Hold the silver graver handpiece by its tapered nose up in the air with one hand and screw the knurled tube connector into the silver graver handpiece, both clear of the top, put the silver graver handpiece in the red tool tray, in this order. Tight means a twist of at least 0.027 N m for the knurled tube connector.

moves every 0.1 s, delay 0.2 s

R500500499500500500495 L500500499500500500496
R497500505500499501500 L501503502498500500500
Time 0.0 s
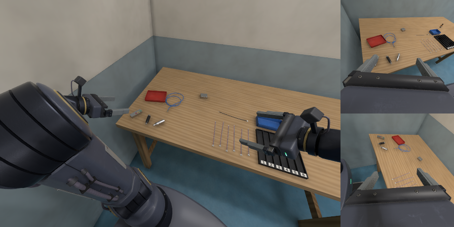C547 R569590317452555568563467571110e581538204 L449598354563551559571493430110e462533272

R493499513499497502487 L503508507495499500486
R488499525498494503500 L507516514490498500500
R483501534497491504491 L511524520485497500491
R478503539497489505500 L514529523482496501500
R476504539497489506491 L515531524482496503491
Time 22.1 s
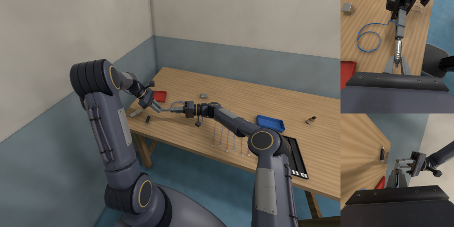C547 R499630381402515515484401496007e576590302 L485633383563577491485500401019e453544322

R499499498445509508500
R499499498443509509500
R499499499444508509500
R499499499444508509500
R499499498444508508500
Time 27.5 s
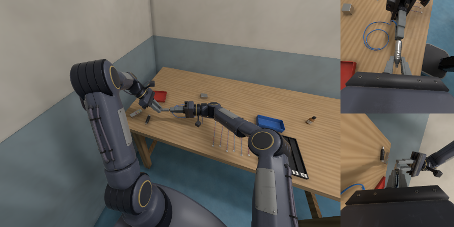C547 R499630381402515515484401497007e576590302 L485633383563577491485500401019e453544323

R500499499445508508500
R500499499446508508500
R500499498445509508500
R500499498444509508500
R500499499445508508500
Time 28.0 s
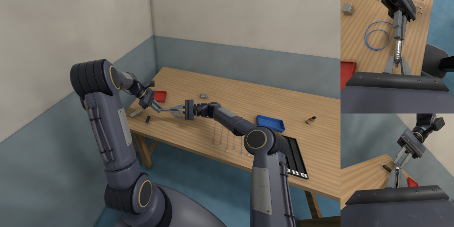C547 R499630381402515515504445584007e573588302 L485633383563577491485500401019e453544323

R500499499445508509500
R500499499446509508500
R500498499445509508500
R500498499445509508500
R500499499449508508510
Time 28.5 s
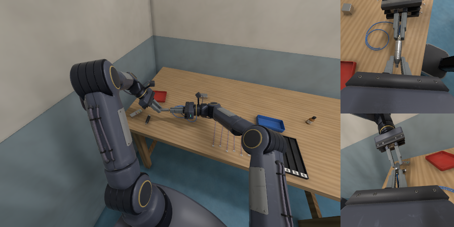C547 R499630380402515515520544588007e570586302 L485633383563577491485500401019e453544322

R500499499468505505507e493500502
R500499499489502502500
hold
R501499498504499499500
R501499498523496496500
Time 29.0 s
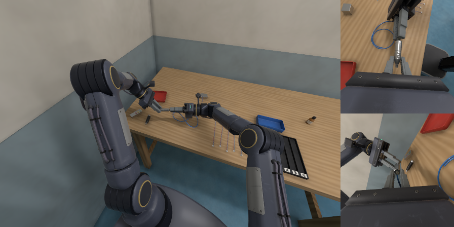C547 R499630381402515515520587546018e568585303 L485633383563577490485500401019e453544323

R500499499544493494500
R500499499553492492500
R500500498554492492500
R501499498555492492500
R501499499555492492500
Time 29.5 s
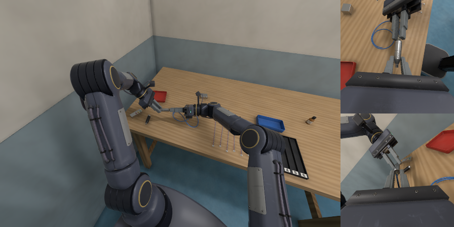C547 R499630381402515515520541589014e570587302 L485633383563577491485500401019e453544323

R500499499556491491500
R500499498555492491500e502503502
R501499498556492492500
R501499498556491492500
R500499499555491492500
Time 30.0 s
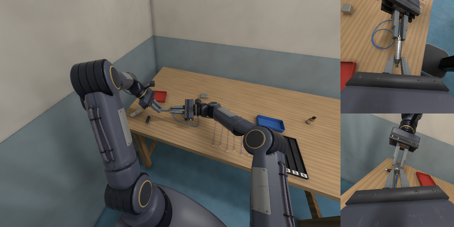C547 R499630381402515515504443582015e573588302 L485633383563577491485500401019e453544323

R500499499556492491500
R501499499555492491500
R501499498556491491500
R500499499554491492500
R500499499551492493500
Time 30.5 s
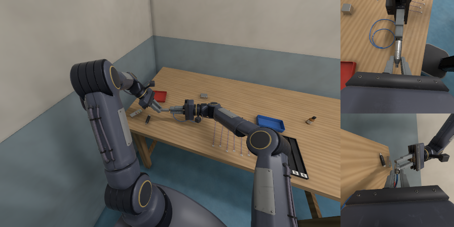C547 R499630381402515515484402493015e577591302 L485633383563577491485500401019e453544323

R500499499533495495500
R500499498513498498500
hold
R501499498500500500485
hold
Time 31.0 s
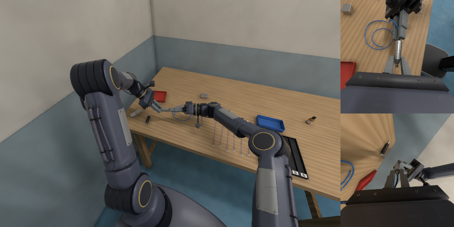C547 R499630381402515515479425438015e578593302 L485633383563577491485500401019e453544323

hold
hold
hold
hold
hold
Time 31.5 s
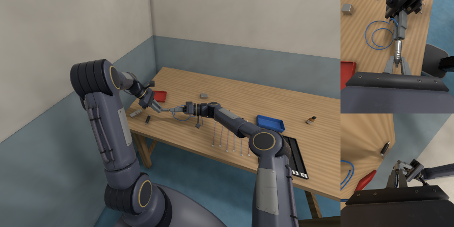C547 R499630381402515515479424438007e579593302 L485633383563577491485500401019e453544323

hold
R500498499477504504500
R500499499455507507500e490494501
R500499499445509508500
R500498499445509508500
R500499499445509508500
R500499499445508509500
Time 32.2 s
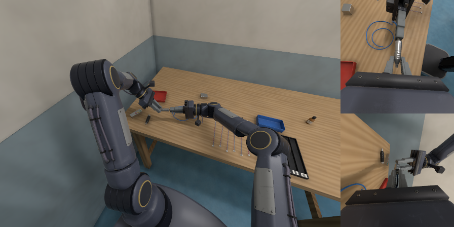C547 R499630381402515515486401507007e575589302 L485633383563577491485500401019e453544323

R500499499445508509500
R500499499445509508500
R500499498445509508500
R500499498444509509500
R500499499446508508500
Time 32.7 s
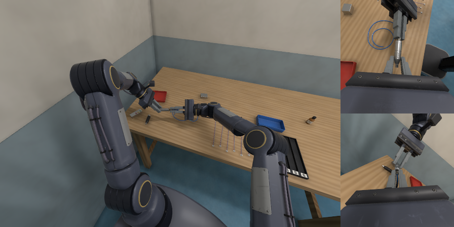C547 R499630381402515515507455589007e572587302 L485633383563577491485500401019e453544322

R500499499445508508500
R500499499445508508500
R500499498445509508500
R500499499445509508500
R500499499449508508510
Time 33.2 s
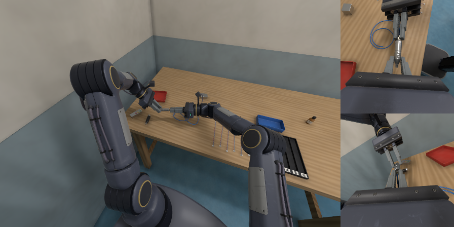C547 R499630381402515515521553582007e570586302 L485633383563577491485500401019e453544322

R500499499468505505507e493500502
R500499499488502502500
hold
hold
R501499498
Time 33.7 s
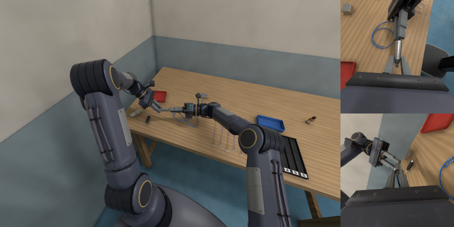C547 R499630381402515515520587546015e568586303 L485633383563577491485500401019e453544323

R501499498504499499500
R501499499523496496500
R500499499544494494500
R500499498553492492500
R500499498555492492500
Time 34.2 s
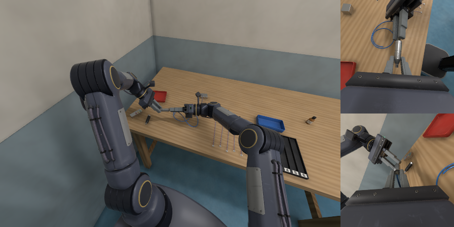C547 R499630381402515515521566572014e569586303 L485633383563577491485500401019e453544323

R501499499556491492500
R501500498556491491500
R500498498556492491500
R500498498556492492500e503502500
R501499499556491492500
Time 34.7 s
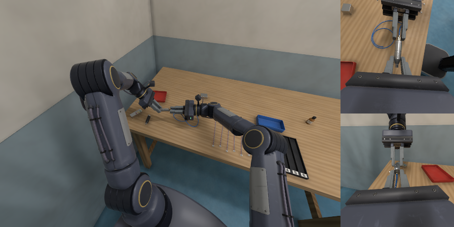C547 R499630380402515515510471595014e572587302 L485633383563577491485500401019e453544323

R500500499555491492500
R500499499556492491500
R500499498556492491500
R501499498555491492500
R501499499555491492500
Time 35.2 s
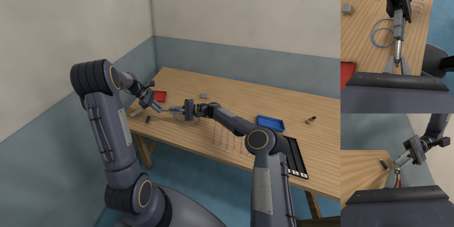C547 R499630381402515515489404524014e575589302 L485633383563577491485500401019e453544323

R500499499555492492500
R500499498551493492500
R501499498533495495500
R500498499512498498500
R500499499
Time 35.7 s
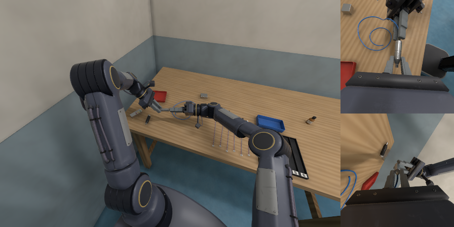C547 R499630380402515515479423440014e578592302 L485633383563577491485500401019e453544323

R500499498500500500485
R501499498
hold
hold
hold
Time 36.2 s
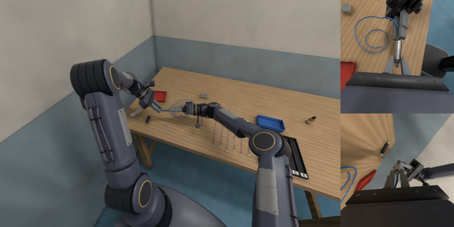C547 R499630381402515515479424438014e579592302 L485633383563577491485500401019e453544323

hold
hold
hold
R500499499477503503500
R500499499455507507500
R500499499446508508500
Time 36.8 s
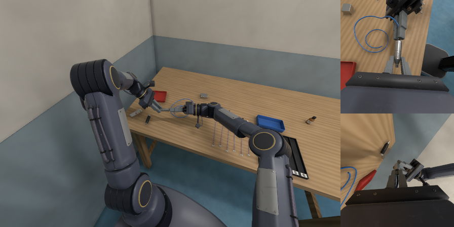C547 R499630381402515515479417449007e578592302 L485633383563577491485500401019e453544323

R500499499446508509500e490495501
R500499499445509509500
R500499498446509508500
R500499498446508508500
R500499499445508508500
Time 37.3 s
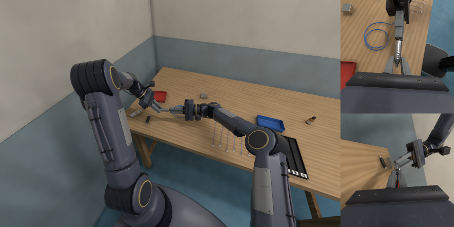C547 R499630381402515515494411546007e574589302 L485633383563577491485500401019e453544323

R500499499445508508500
R500499499445509509500
R500499499444509509500
R500498499445508508500
R500498499444508508500
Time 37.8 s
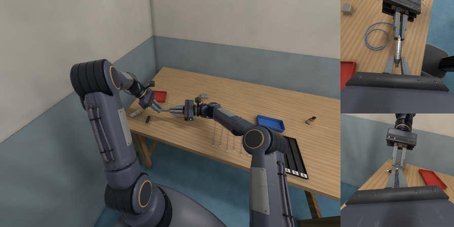C547 R499630381402515515514493599007e571587303 L485633383563577491485500401019e453544323

R500499498445509508500
R500499498445509508500
R501499499448508508510
R500499499468505505507e493500501
R500499499
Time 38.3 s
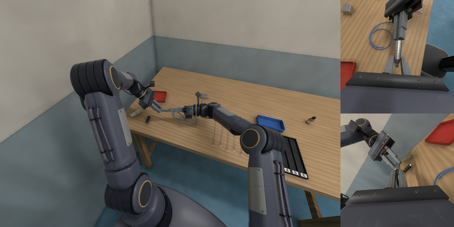C547 R499630381402515515521581555007e569586303 L485633383563577491485500401019e453544323

hold
hold
hold
R501499498504499500500
R501499498522496497500
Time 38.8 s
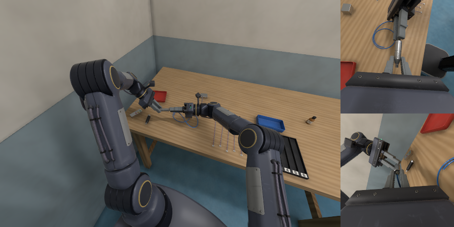C547 R499630381402515515520586546015e567585303 L485633383563577490485500401019e453544322

R500499499543494493500
R500499499554492492500
R500499498556491492500
R501500499556492492500
R501499499556492492500
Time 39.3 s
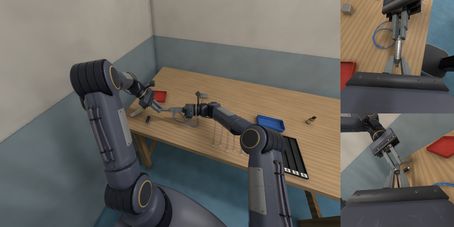C546 R499630381402515515519532593014e570587303 L485633383563577491485500401019e453544323

R501499498556492491500
R500499498554492491500e502501500
R500499498555491492500
R500499499556491492500
R501499499556492492500
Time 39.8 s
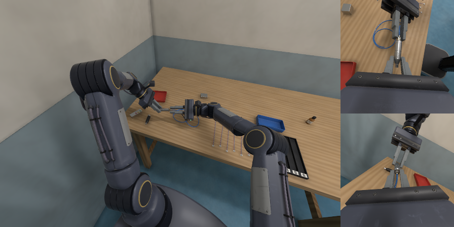C547 R499630381402515515502435576015e572588302 L485633383563577491485500401019e453544323

R500499498556492491500
R500499498554492491500
R500499499555491491500
R500499499555491492500
R501499499552492492500
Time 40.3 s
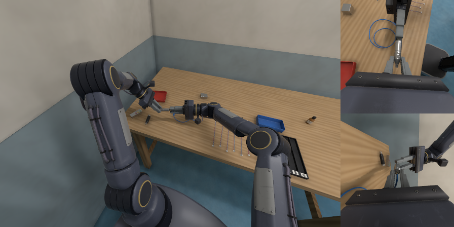C547 R499630381402515515483403484015e576590302 L485633383563577491485500401019e453544323

R501499498533495495500
hold
hold
R500499499500500500485
hold
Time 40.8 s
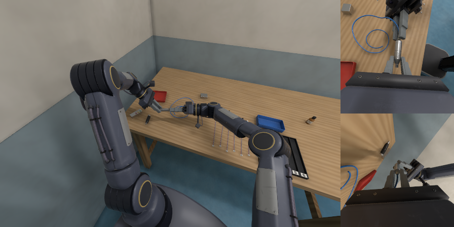C547 R499630381402515515479424438015e578592302 L485633383563577491485500401019e453544323

hold
hold
hold
hold
hold
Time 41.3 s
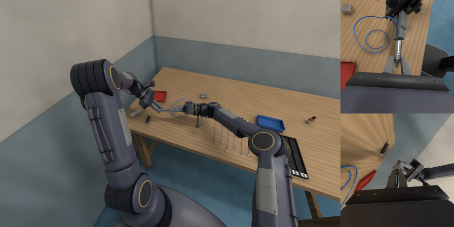C547 R499630381402515515479424438007e578592302 L485633383563577491485500401019e453544323

hold
R500499498477504504500
R500499498455507507500
R500498499446508508500e489493501
R500498499445508508500
R500499499446508508500
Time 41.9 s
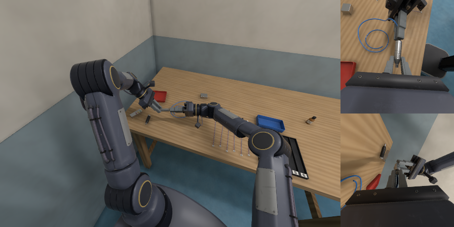C547 R499630381402515515482404477007e576590302 L485633383563577490485500401019e453544323

R500499498445508509500
R501499498444509509500
R500499498446508508500
R500499499446508508500
R500499499446508508500
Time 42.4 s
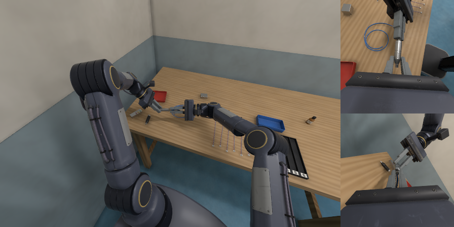C547 R499630381402515515500430572007e573588302 L485633383563577490485500401019e453544323

R500499499445509509500
R500499498446509508500
R500498498444508508500
R500498499445508508500
R500499499444509509500e491498501
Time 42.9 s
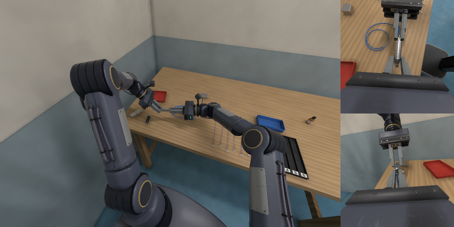C547 R499630380402515515518523595007e570586302 L485633383563577491485500401019e453544323

R501499499448508508510
R501499499468505505507
hold
hold
hold
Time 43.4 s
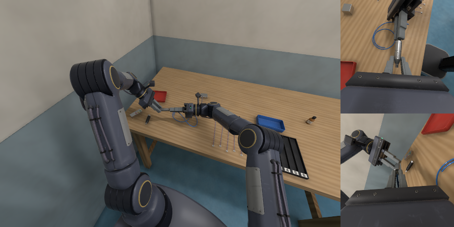C547 R499630381402515515520587546007e567585303 L485633383563577491485500401019e453544322

R500499499500500500500
R500499498504499499500
R500499498523496496500
R500499498543494494500
R500499499553492492500
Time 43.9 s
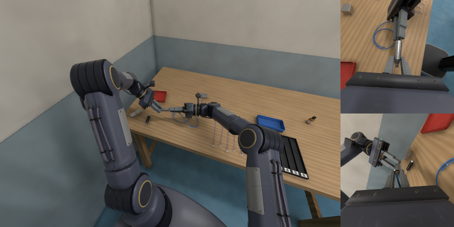C547 R499630381402515515521583551015e568586303 L485633383563577490485500401019e453544323

R501499499555492492500
R500499499556491492500
R500499498556491491500
R500499498556492491500e503501500
R501499498556492492500
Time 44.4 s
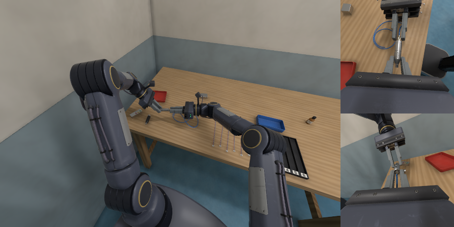C547 R499630381402515515515501599014e571587303 L485633383563577491485500401019e453544323

R501499499555491492500
R501499499556491492500
R500499498555492492500
R500499498555492491500
R500499499555492491500
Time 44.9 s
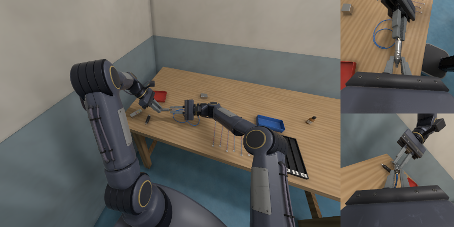C547 R499630381402514515495415553015e574589302 L485633383563577491485500401019e453544323

R501499499555491492500
R501499498556491492500
R500499498551492492500e502503500
R500499499533495495500
R500498499513498498500
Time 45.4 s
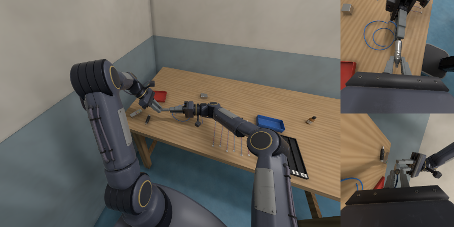C547 R499630381402515515481409464015e577592302 L485633383563577491485500401019e453544323

hold
R501499498500500500485
hold
hold
hold
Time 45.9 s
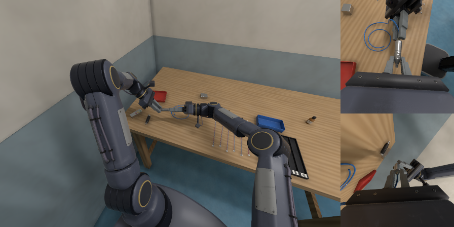C547 R499630381402515515479425438015e577592302 L485633383563577491485500401019e453544323

hold
hold
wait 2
R500499499477504503500
R500499499455507507500
R500499499445509508500
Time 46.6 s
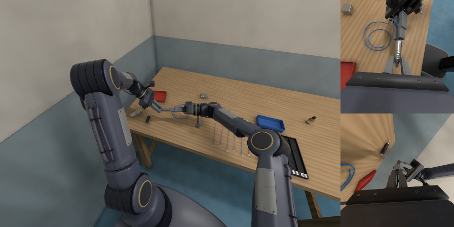C547 R499630381402515515479423440007e577591302 L485633383563577491485500401019e453544323

R500499499445509508500
R500498499444509509500
R500499499445508509500
R500499499446508508500
R500499499444509508500
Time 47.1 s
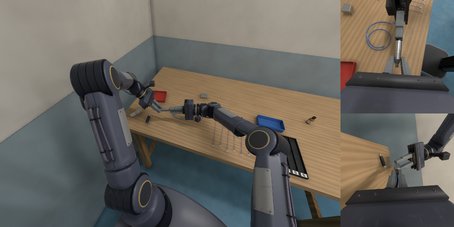C547 R499630381402515515492407537007e574589302 L485633383563577491485500401019e453544322

R500499498445509508500
R500499498445509509500
R500499499446508509500
R500499499446508508500
R500499499446508508500e490497501
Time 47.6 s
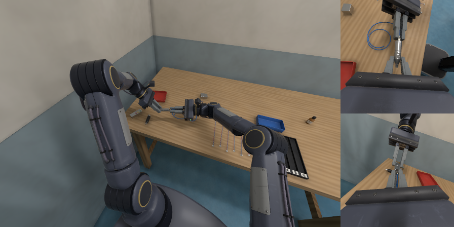C547 R499630381402515515513484598007e571587302 L485633383563577491485500401019e453544323

R500499498444509509500
R500499499444509508500
R500499499449507508510
R500499499468505505507
R500499498487502502500
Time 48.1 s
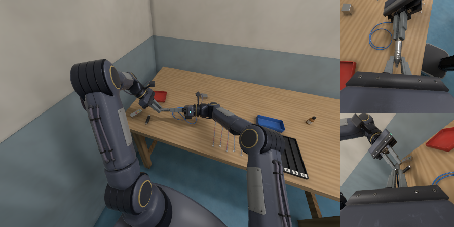C547 R499630381402515515521575563007e567586303 L485633383563577491485500401019e453544323

hold
hold
hold
R501499499504500499500
R501499499522497497500
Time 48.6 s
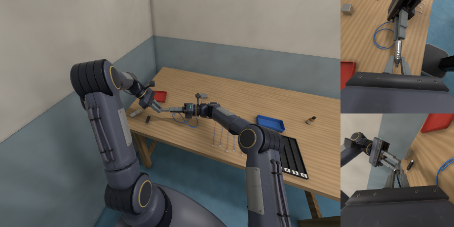C547 R499630381402515515520587546014e567586303 L485633383563577490485500401019e453544323

R500499499542493494500
R500499499552492492500
R500499498554492492500
R501499498553492492500
R501499499554492492500e502503500
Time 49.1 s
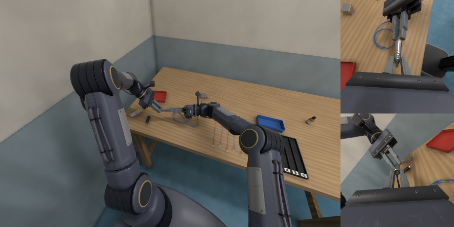C547 R499630381402515515520543588014e570587303 L485633383563577491485500401019e453544323

R501499499553492492500
R499499498553492492500
R500499498554492492500
R500499498554492492500
R501499499553492492500
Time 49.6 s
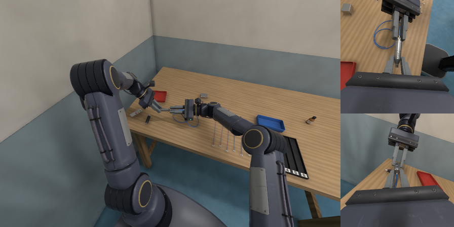C547 R499630381402515515505447584014e572588302 L485633383563577491485500401019e453544322

R501499499553492492500
R500499499554492491500
R500499498550492492500
R501499498531495495500
R501499499513498498500
